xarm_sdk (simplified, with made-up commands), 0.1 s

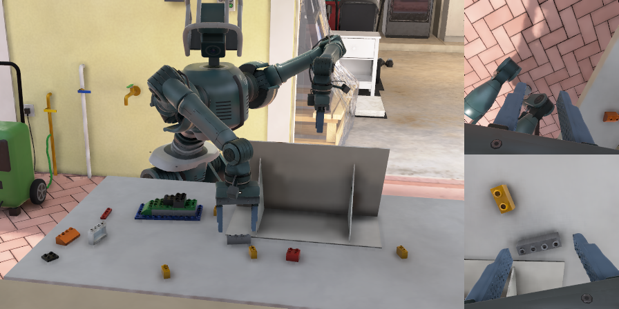R 514 -446 54, 0 0 -100, -70 -71 0, 77. L 388 139 173, 0 0 -100, 61 -80 0, 40. Base. Camera 1402 -1508 737, -61 72 -33, 76 65 1
right.set_servo_cartesian([513.6, -445.7, 53.8, 179.9, 0.1, -44.4])
right.set_gripper_position(591)
left.set_servo_cartesian([388.4, 138.8, 172.6, 180.0, 0.3, 37.3])
left.set_gripper_position(306)
base.move(0.0, 0.0, 0.0)

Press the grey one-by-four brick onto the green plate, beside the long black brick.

right.set_servo_cartesian([511.6, -438.6, 58.7, 180.0, 6.1, -43.9])
left.set_servo_cartesian([388.3, 138.7, 172.7, 180.0, 0.3, 37.3])
base.move(0.1, 0.2, 0.0)
